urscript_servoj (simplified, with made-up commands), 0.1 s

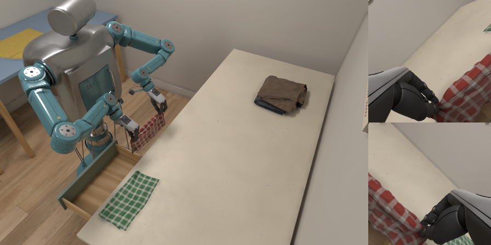R joints 80 27 -107 131 22 -96 109, 394 -70 887, 10 0 -100, 99 -1 10, 0, tips 14 37 125, 22 49 125, 2 48 125. L joints 58 47 -85 138 12 -92 87, 395 150 885, 10 0 -100, -100 -1 -10, 0, tips 14 -38 125, 21 -51 125, 2 -47 125. Torso joints 311. Base. Camera 1034 -691 1852, -36 61 -71, 86 51 0
right: servoj([1.4048, 0.4688, -1.8674, 2.2831, 0.3888, -1.6830, 1.9044])
right: rq_move(255)
right: set_thumb([0.014, 0.037, 0.125])
right: set_index([0.022, 0.049, 0.125])
right: set_middle([0.002, 0.048, 0.125])
left: servoj([1.0085, 0.8242, -1.4761, 2.4082, 0.2108, -1.5987, 1.5165])
left: rq_move(255)
left: set_thumb([0.014, -0.038, 0.125])
left: set_index([0.021, -0.051, 0.125])
left: set_middle([0.002, -0.047, 0.125])
set_torso([0.311])
set_base([0.000, 0.000, 0.0000])

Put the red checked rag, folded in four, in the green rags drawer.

right: servoj([1.3909, 0.4691, -1.8848, 2.2393, 0.3463, -1.6494, 1.8965])
right: set_thumb([0.019, 0.070, 0.109])
right: set_index([0.019, 0.028, 0.114])
right: set_middle([0.005, 0.038, 0.120])
left: servoj([0.9933, 0.8251, -1.4859, 2.3638, 0.1696, -1.5431, 1.5099])
left: set_thumb([0.019, -0.070, 0.109])
left: set_index([0.019, -0.030, 0.115])
left: set_middle([0.006, -0.036, 0.119])
